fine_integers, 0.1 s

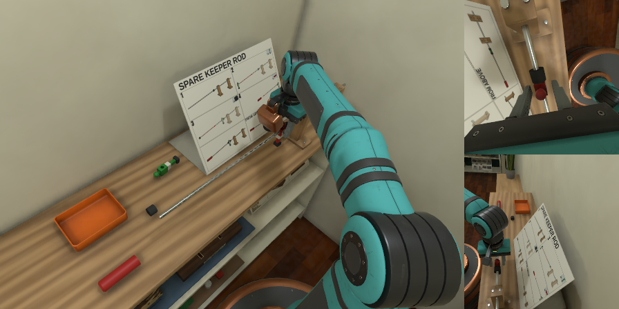R 451 -347 122, 0 1 -100, -100 0 0, 40. Base. Camera 101 322 799, 41 -52 -75, -71 -70 10
45078,-34684,12220,-22188,22181,71,3999,0,0,0

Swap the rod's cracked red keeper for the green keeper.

45075,-34961,11995,-22211,22217,2,3998,-2,-7,-1
